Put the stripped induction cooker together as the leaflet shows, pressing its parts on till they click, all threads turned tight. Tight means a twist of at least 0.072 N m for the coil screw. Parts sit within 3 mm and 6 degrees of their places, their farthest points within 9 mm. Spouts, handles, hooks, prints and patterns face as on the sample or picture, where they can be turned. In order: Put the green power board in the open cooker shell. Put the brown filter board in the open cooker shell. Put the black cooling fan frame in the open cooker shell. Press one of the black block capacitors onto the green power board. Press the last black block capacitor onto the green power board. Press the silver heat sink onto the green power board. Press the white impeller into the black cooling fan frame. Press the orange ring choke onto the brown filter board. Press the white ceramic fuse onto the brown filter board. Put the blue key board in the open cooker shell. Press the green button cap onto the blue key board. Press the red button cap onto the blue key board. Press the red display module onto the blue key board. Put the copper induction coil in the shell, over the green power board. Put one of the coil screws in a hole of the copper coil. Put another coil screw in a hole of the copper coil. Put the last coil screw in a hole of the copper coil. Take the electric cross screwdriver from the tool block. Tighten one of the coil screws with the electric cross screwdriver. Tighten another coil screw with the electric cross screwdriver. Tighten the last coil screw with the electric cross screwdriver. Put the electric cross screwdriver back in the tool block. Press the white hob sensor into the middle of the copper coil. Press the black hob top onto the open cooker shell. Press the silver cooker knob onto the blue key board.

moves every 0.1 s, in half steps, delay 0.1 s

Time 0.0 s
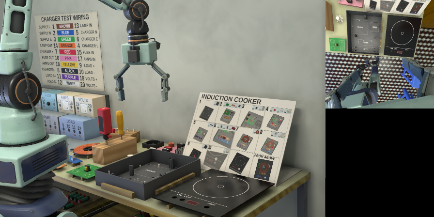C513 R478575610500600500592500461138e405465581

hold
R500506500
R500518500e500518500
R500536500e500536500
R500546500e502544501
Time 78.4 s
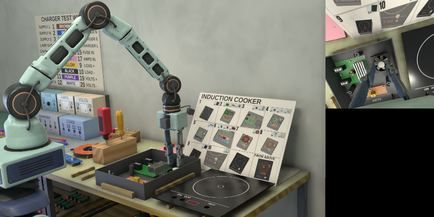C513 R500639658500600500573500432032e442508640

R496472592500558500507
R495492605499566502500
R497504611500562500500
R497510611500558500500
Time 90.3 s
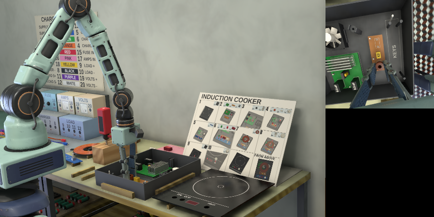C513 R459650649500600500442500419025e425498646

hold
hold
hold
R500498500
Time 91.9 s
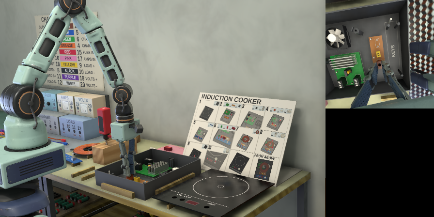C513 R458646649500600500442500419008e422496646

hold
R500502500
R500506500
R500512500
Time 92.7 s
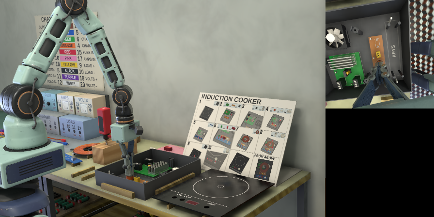C513 R458647649500600501442501419000e423497646

R500532500
hold
hold
R500520500
R500508500
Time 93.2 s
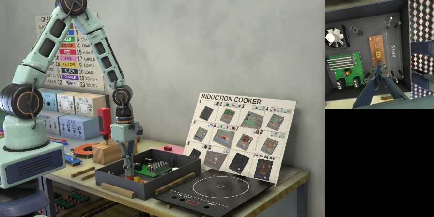C513 R458647649500600501442500419000e423497646

R500500500
R500490500
R500480500
R501470503
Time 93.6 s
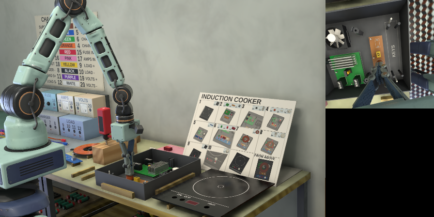C513 R458645649500600500442500419000e421495645

R505458516
R508448534
R514458565500502500500
R521476592498504499519
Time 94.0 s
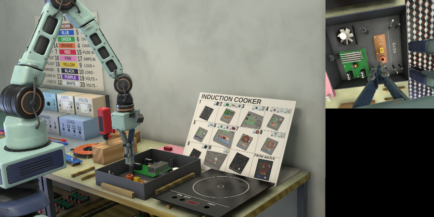C513 R460636655500600501442501419000e414492645

R524494603497504501500
R524502608
R525504606502502501500
R524504603503504499500
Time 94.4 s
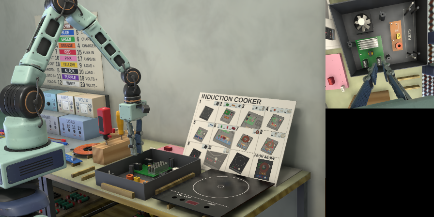C513 R465634677500600499440499420019e412496656

R524504603
R525504606501502498500
R525502606500502500500
R525504606502504501500
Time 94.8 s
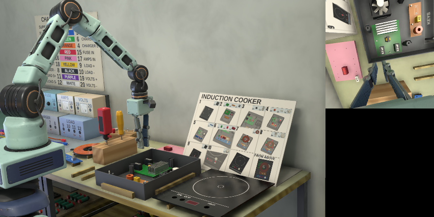C513 R471635703499600499438499422019e414508670

R524508603503504499500
R523512601
R520522590503502499500
R518532570
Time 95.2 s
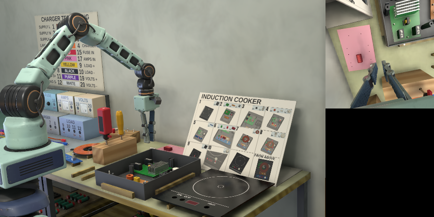C513 R476637722499600499436499423019e416518678

R511532541
R504526518
R502514505
hold
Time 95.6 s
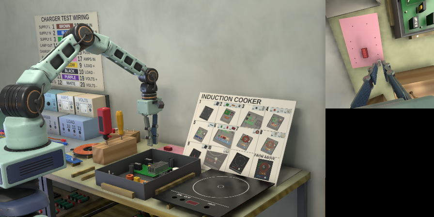C513 R478643730499600500436499423019e419527683

hold
hold
R499510497500504500500
R499522497500508500500
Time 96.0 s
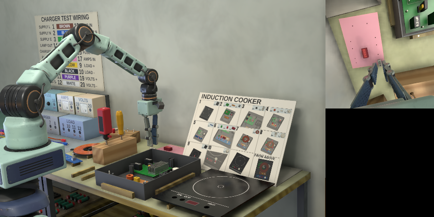C513 R478644730499600500435500424019e419528684

R501528498
R502526501
R500516500
hold
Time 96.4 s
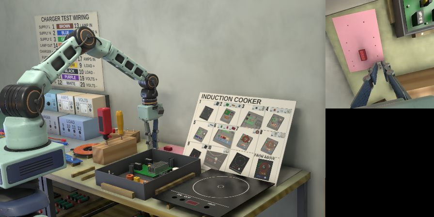C513 R478649730499600500433500426019e420531685

hold
R500500500500500500481
hold
hold
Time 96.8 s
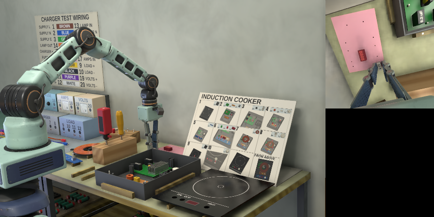C513 R478649730499600500433500426016e420531685

hold
hold
hold
hold
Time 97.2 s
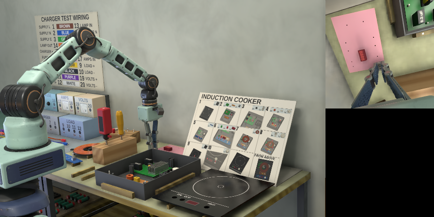C513 R478649730499600500433500426011e420531685

hold
R500488500
R501474498
R499452490
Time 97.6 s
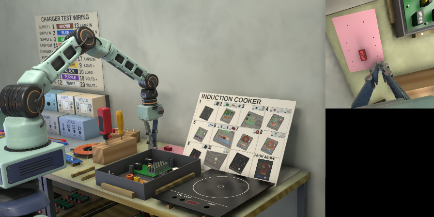C513 R478648730499600500433500426010e420530685

R498438478498496499500
R498442462498474499500
R496458450500450500500
R497474441499432502500
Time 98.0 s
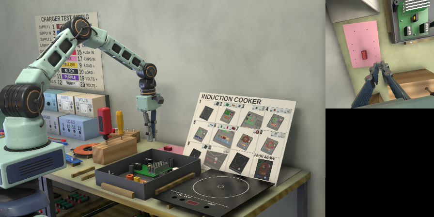C513 R477636724500600500443500418010e418521680

R497484436499426502500
R497494432500426500500
R496498426498426499500e509462457
R496500422497424501500e511466456
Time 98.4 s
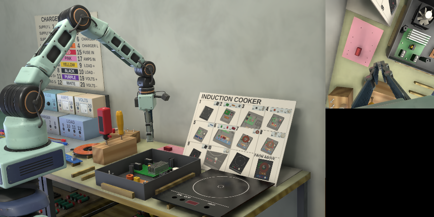C513 R477633709500600501495501400010e420510669

R495502424499424502500
R496502422499424502500
R494500421498424499500
R494500421498422499500
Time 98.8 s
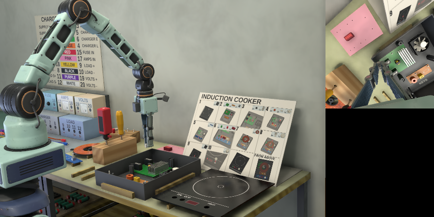C513 R475633692500600500550500414010e423503658

R495500424499424502500
R496500422499424502500
R496500422499424502500
R493500423499426502500
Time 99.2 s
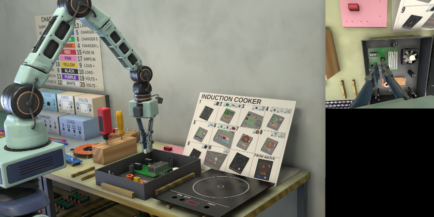C513 R474633675500600500589500455010e425497645

R494500421498424499500
R493500423498424499500
R495500424499424502500
R496504426499424502500
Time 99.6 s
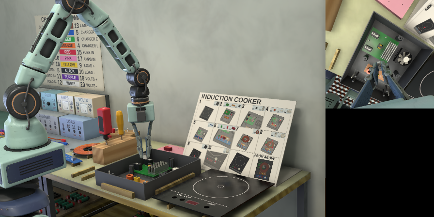C513 R473633656500600500598500518010e427493630

R497508432499424502500
R495516440500424500500
R496526447500428500500
R496542454498456499500
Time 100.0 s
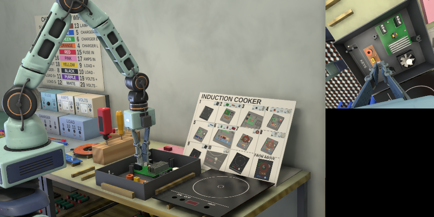C513 R472637642500600500573500568010e429493620

R497556461500484500500
R498550476
R500532491
R501514498498500499500
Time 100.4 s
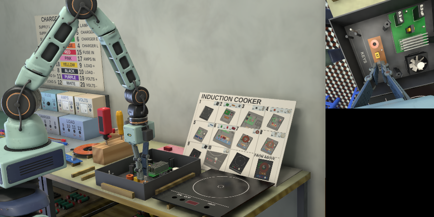C513 R471646637500600501568500573010e436497618

R500504500
hold
hold
R500502500
R502504501
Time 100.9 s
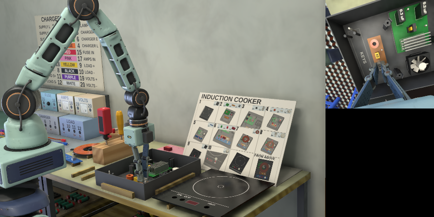C513 R471647637500600500568500573010e437498619

R501506503
R499508502
R500510500
R500508500
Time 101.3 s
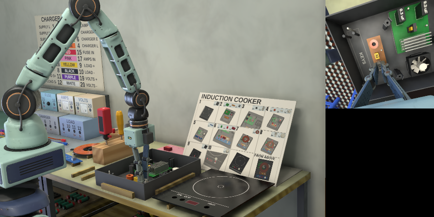C513 R471649637500600500568500573010e438500620

R500504500
hold
hold
R500510500
R498518499
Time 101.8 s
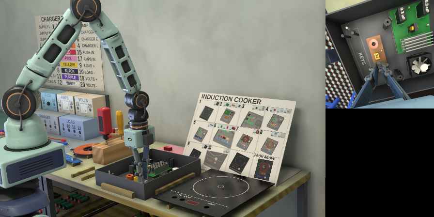C513 R471650637500600500568500573010e439500620

R501524498
R501530498
hold
hold
